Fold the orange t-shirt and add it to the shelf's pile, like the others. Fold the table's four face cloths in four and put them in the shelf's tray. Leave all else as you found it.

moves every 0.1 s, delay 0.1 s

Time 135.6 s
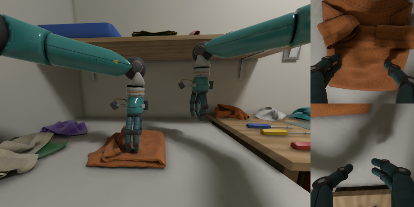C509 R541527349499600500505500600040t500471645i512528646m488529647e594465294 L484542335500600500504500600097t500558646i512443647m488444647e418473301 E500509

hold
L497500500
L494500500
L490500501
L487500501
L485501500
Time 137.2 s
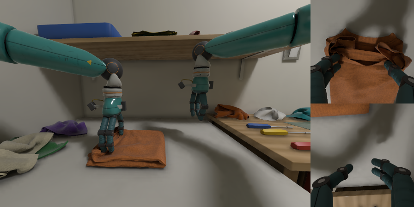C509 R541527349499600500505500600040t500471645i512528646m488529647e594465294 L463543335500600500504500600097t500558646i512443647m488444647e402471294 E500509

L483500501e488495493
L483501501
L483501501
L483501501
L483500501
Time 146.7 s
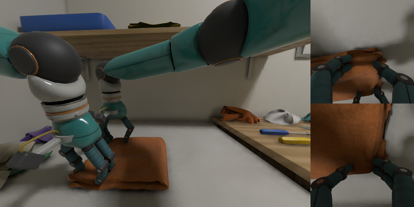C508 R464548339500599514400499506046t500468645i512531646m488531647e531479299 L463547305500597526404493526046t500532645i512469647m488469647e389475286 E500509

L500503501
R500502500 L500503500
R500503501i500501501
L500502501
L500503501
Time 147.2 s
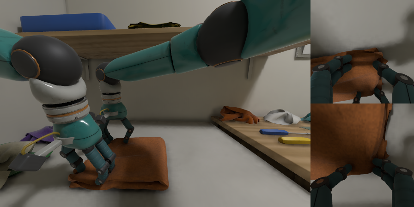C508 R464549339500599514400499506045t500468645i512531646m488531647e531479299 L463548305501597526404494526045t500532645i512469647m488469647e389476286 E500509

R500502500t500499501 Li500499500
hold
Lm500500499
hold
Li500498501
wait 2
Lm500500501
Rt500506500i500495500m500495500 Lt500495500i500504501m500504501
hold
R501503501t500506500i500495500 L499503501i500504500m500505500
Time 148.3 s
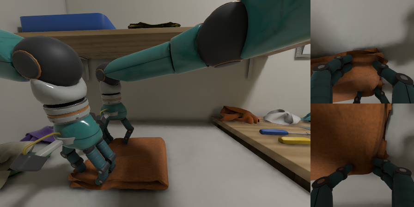C508 R463549339500599514400499506040t500471646i512528647m488528647e531479299 L463548305501597526404494526040t500529645i512472646m488471647e389476286 E500509

Rt500506500i500495500m500495500 Lt500495500i500505500m500505500
Rt500506500i500495500m500495500 Lt500495500i500505500m500505500
R500503501t500506500i500495500m500495500 Lm500505500
Rt500506499i500495500m500495500 Lt500495500i500504501m500505500
Rt500506499i500495500m500495500 L498504501t500495500i500504501m500505500
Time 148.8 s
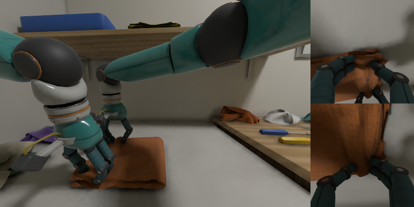C508 R463549339500599514400499506028t500478646i512524647m488522647e531480299 L463548306501597526404494526029t500523645i512477646m488477647e389476286 E500509

R501504500t500506499i500495500m500495500 Lt500495500m500505500
Rt500506500i500495500m500495500 L498503500t500495500i500504500m500505500
R501503501t500505500i500495500m500495500 Lt500495500i500504500m500505500
Rt500505500i500499500m500495500 Lt500495500i500504500m500505500
R501504501t500506500m500494500 L499504501t500494500i500504501m500506500
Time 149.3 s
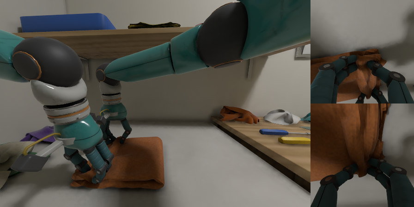C508 R463549339499599514400498506019t500483646i512522647m488516647e531480299 L463548306501597526404494526018t500517646i512481646m488484647e389476286 E500509

Rt500507500m500494500 Lt500494500i500504501m500506500
Rt500507499m500494499 Lt500494500i500504501m500506500
Rt500501499i500499500m500493499 Lt500493499i500505500m500506499
Rm500493499 Lt500492499i500505500m500507499
R501503501t500500499i500499500m500493499 L498504500t500498499i500502500m500507499
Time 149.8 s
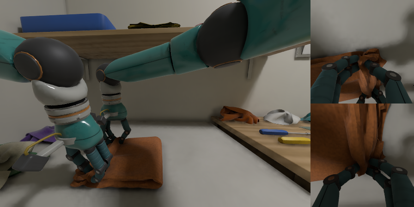C508 R463549339499599514400498506015t500485646i512523646m488511647e531480299 L463548306501597526404494526008t500513647i512485647m488489647e390476287 E500509

Rm500493499 Li500499500m500507499
Rm500493499 Lm500508499
Rm500493499 L498503500m500508499
R501504501i500501500m500497499 Lm500505499
Rt500515493i500490497m500488494 L499504500t500485493i500509497m500512494
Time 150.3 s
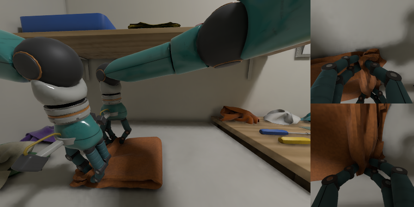C508 R463549339499599514400498506014t500484646i512523646m488508648e531480299 L463548306501597526404494526008t500514647i512485646m488493648e389476287 E500509

R501503500t500527486i500481493m500479488 Lt500473485i500519492m500521488
Rt500534479i500474490m500472484 Lt500465477i500525488m500528483
R501503501 Lt500466478
R501504501i500483493 L499503500i500521490
Lt500467479
R501503500
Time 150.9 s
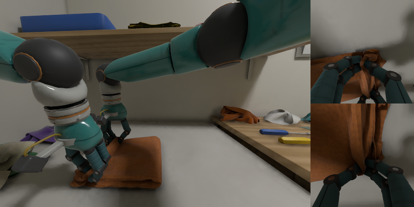C508 R463550339499599514400499506001t500491644i512512643m488507647e531480299 L463549306500597526404493526003t500512645i512490644m488494647e390477287 E500509

L499504501
hold
R501504501 L499503500
hold
hold
L499504500
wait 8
R502499500500500499500 L501499500
R504494500 L502494500500500501500
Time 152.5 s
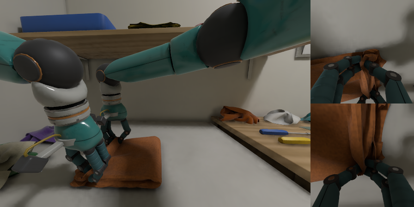C508 R464549339500599514400499506001t500491644i512511643m488507647e531480299 L463548306500597526404493526002t500512645i512490644m488494647e390476287 E500509

R507487499501500499500 L505487499501501500500
R508481498502501500500 L507480498502501500500
R508477499502501500500 L508477498
R507478499502501500500 L508479499501500501500
R505483499 L506484499
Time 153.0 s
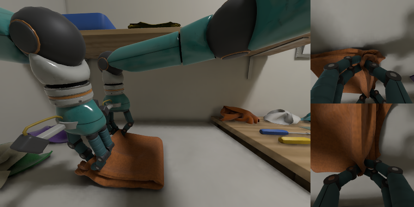C508 R468539338500598518400499507000t500491644i512511643m488507647e537474301 L467538305500596528404492527002t500512645i512490644m488494647e392472289 E500509

R504489499501500499500 L504489499501501500500
R502494499 L502494500
R501498500 L500498500500500500500
hold
hold
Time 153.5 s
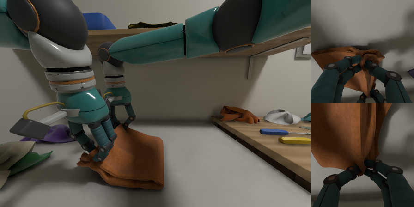C508 R469536338501598519400500507000t500491644i512511643m488507647e539472302 L468535305500596529404492527002t500512645i512490644m488494647e393471289 E500509

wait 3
L501500500
R502497500500501501500 L503497499e503495502
R505492499501502501500 L504492499501501501500
R508488499502503501500 L507488499501502501500
R510486499502503501500 L509486499501503501500
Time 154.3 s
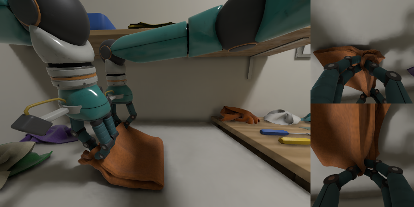C508 R471533338501598520400499510000t500491644i512511643m488507647e542470302 L469532304500595530405491529002t500512645i512490644m488494647e395469291 E500509

R512483499501503501500 L510483500501503501500
R513482498501504501500 L510482499501504501500
R513482498502504501500m500472484e515487502 L510482499501504501500
R513482498502504501500t500528482e516486501 L510483499501503501500
R513483498502504501500e514489501 L509483500501503501500
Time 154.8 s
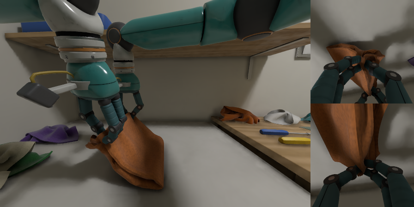C508 R478523337500597524401496516000t500491644i512511643m488507647e551464303 L475523304500595532407488535002t500512645i512490644m488494647e401463294 E500509

R513483498502504501500e515489500 L508483500502504501500
R514484498502504501500 L508484499501504501500
R514483498502504501500 L507484500501504502500
R514485498502506502500 L506485500502505502500
R514485498502507504500 L506485501502507502500e505486500
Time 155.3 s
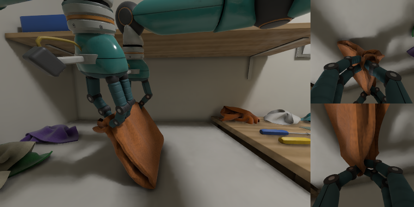C508 R485514336500596528403492525000t500492644i512511643m488507647e559459303 L479514304500594535410485542002t500512645i512490644m488494647e405458295 E500509

R515485498502508504500 L506485501501508502500e504488500
R516486498503509504500 L507485501502508502500e504491501
R516487497503509504500 L506486501502509502500e503491500
R516483498503509505500 L505485502502509502500e502491499
R516486497502509505500 L505486502501508502500e502492500
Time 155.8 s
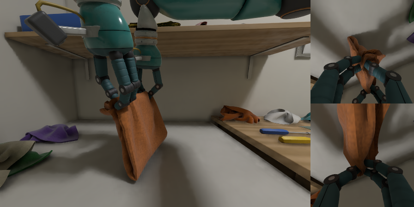C509 R494506335496594533410483539000t500492643i512511643m488507647e570455302 L482505304502593538419480555002t500511645i512490644m488494647e407452295 E500509

R516487497502509504500 L505486503502508502500
R515488497502509504500i500485494 L504487503502509502500
R514488497503509505500 L503488502502509502500
R513488497503509505500t500528482 L502489503502508502500
R512489497502509504500 L502489503502508502500
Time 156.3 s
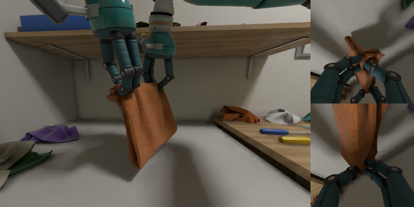C508 R502499334494592539420472553000t500492643i512510643m488507647e580452299 L484498306505591540429475566002t500511645i512491644m488494647e408448294 E500509

R511490497502509504500 L501490503502509502500
R511491497502509505500i500485493 L501491504503508503500
R510491496501509506500 L501491504503508503500
R510492496501509506500 L501492504503508503500
R510493496502509506500 L500492504503508503500
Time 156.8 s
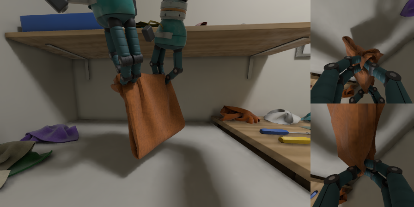C508 R508494332492590543433463564000t500492643i512511643m488507647e587451296 L485493308507590544442468575002t500511645i512491644m488494647e407446293 E500509

R509493496502508505500e512495494 L500493504503508503500
R509493496501508505500e511493493 L500493505504508503500
R508493496501509506500e509497495 L500493505504508503500
R507494496501509506500e511499495 L500494505503508503500
R507492496502509506500e508497495 L501493506503508503500
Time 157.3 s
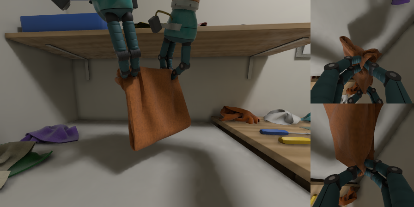C508 R513490330490588547449455573000t500492643i512511643m488507647e593449293 L485489311509587548456460580002t500511645i512491644m488494647e406445292 E500509

R507492496502509505500 L501492506503508503500
R506492496502508505500 L500491506503508503500
R504490496502508506500 L500491506504508503500
R503490496502509506500 L500490506504508503500
R503489497502509506500 L500489506504507504500
